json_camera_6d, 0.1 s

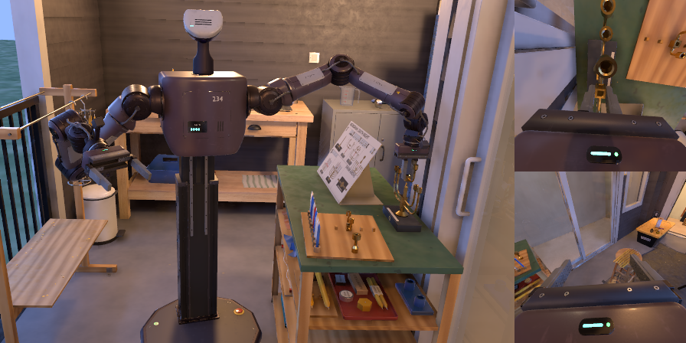R -327 21 1132, 72 54 -44, -62 21 -76, 110. L 560 16 1666, -3 95 32, -100 -2 -4, 19. Base. Camera 725, 4 -94 -33
{"right": {"position": [-0.327, 0.021, 1.132], "rotation": [0.315, -0.818, -0.482, -0.620, 0.207, -0.757], "gripper": 0.110}, "left": {"position": [0.560, 0.016, 1.666], "rotation": [0.029, 0.325, -0.945, -0.999, -0.021, -0.038], "gripper": 0.019}, "base": [0.000, 0.000, 0.000]}

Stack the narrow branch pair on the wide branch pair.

{"right": {"position": [-0.327, 0.021, 1.132], "rotation": [0.315, -0.817, -0.482, -0.620, 0.207, -0.757], "gripper": 0.110}, "left": {"position": [0.560, 0.017, 1.667], "rotation": [0.029, 0.325, -0.945, -0.999, -0.021, -0.038], "gripper": 0.000}, "base": [0.000, 0.000, 0.000]}
